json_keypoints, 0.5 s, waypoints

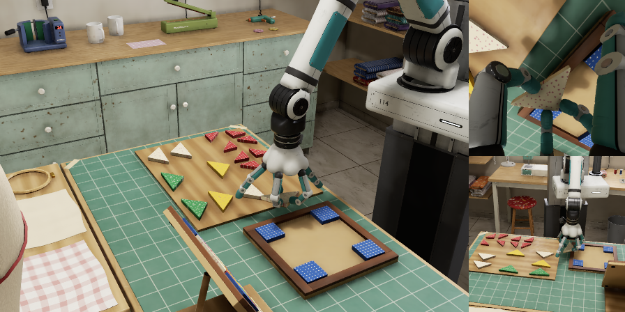R 516 -82 65, 0 -1 -100, 50 86 -1, 38, tips 0 -27 132, 104 -34 137, 16 21 132, -16 22 132, -100 -33 139. Base. Camera 1314 585 727, -61 -64 -47, -73 69 1
{"arm": {"points": [516.4, -80.9, 185.4, 501.8, -106.5, 65.5, 530.9, -56.7, 65.2], "thumb": [0.0, -27.1, 132.2], "index": [104.3, -34.1, 136.7], "middle": [15.5, 21.4, 132.1], "ring": [-15.9, 21.8, 132.4], "little": [-99.9, -32.6, 138.9]}, "base": [0.0, 0.0, 0.000]}

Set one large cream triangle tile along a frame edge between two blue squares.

{"arm": {"points": [513.8, -32.2, 164.9, 506.7, -58.7, 45.0, 520.5, -6.7, 44.8], "thumb": [0.0, -24.4, 130.7], "index": [106.5, -34.9, 135.3], "middle": [14.2, 20.0, 131.0], "ring": [-14.6, 20.3, 131.1], "little": [-100.7, -32.8, 138.7]}, "base": [0.1, 0.0, 0.000]}
